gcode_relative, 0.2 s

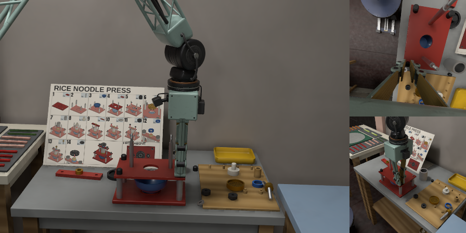R 713 113 880, 0 0 -100, 41 91 0, 16. Camera 194 -965 1406, 40 87 -30, 91 -41 3

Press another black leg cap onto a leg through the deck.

G91 G1 X-0.1 Y0.0 Z0.5 A0.0 B-0.2 C0.0 S30.2
